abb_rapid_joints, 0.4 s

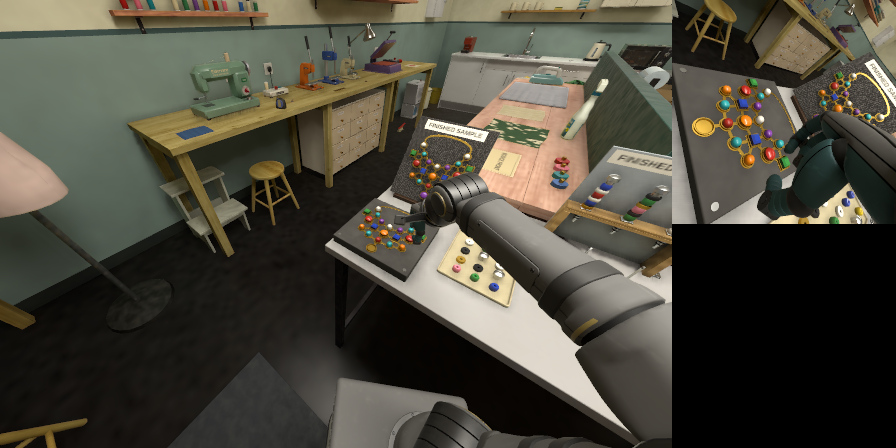R joints -54 -23 -38 113 -28 50 24, 450 39 137, 0 0 -100, 100 2 0, 18, tips 14 18 90, 14 60 92, 5 36 62. Torso joints 407. Base. Head 8 42. Camera 38 171 527, 73 10 -68, 14 -99 0
MoveAbsJ [-54.1,-22.6,-38.1,113.1,-28.4,49.7,24.3], vmax, fine, tool0;
g_MoveTo 17.5;
Set_thumb [14.0,18.2,90.5];
Set_index [13.8,60.4,91.7];
Set_middle [5.5,36.2,62.2];
Set_torso [406.6];
Set_base [0.0,0.0,0.0];
Set_head [8.0,41.9];

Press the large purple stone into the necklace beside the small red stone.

MoveAbsJ [-54.1,-22.7,-38.1,113.1,-28.4,49.7,24.3], vmax, fine, tool0;
g_MoveTo 17.8;
Set_thumb [13.9,18.3,90.1];
Set_index [14.0,60.0,91.6];
Set_middle [5.5,36.4,61.7];
Set_base [-7.5,-42.2,-3.8];
